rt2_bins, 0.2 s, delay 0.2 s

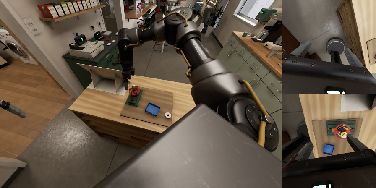R 575 -251 253, -2 7 -100, 78 -62 -6, 110. L 549 315 360, 0 0 -100, 0 -100 0, 110. Head -35 49. Camera 115 -44 712, 53 -37 -76, -57 -82 0

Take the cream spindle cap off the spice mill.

0 133 113 120 124 127 101 0 128 128 128 128 128 128 0 128 128
